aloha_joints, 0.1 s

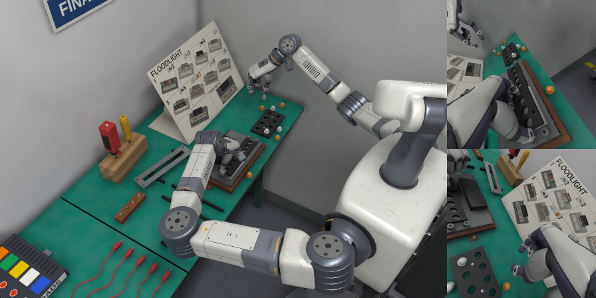R joints 57 36 -20 68 66 -89 -37, 667 -338 144, 0 0 -100, 71 71 0, 14, tips 15 27 125, 16 67 125, 6 43 74, -10 40 66, -22 39 60. L joints 76 24 -85 86 91 -53 -22, 552 -38 60, 0 -1 -100, -18 98 -1, 49, tips 15 -2 124, 15 -88 125, 6 -44 68, -10 -41 60, -22 -40 54. Torso joints 619. Base. Camera -15 653 1068, 45 -52 -72, -75 -66 0
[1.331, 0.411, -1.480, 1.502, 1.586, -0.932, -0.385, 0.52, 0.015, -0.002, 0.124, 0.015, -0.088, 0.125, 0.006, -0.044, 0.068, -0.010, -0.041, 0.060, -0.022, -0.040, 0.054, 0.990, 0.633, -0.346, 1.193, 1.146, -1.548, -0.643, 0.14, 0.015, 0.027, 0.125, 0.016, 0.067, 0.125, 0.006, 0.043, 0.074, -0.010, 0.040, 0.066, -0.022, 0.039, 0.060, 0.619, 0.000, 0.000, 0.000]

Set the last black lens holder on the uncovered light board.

[1.321, 0.409, -1.482, 1.497, 1.580, -0.925, -0.390, 0.36, 0.015, -0.008, 0.124, 0.015, -0.083, 0.125, 0.006, -0.044, 0.067, -0.010, -0.041, 0.060, -0.021, -0.040, 0.054, 0.990, 0.633, -0.346, 1.193, 1.146, -1.548, -0.643, 0.14, 0.015, 0.027, 0.125, 0.015, 0.067, 0.125, 0.006, 0.043, 0.074, -0.010, 0.040, 0.066, -0.021, 0.039, 0.059, 0.619, 0.000, 0.000, 0.000]
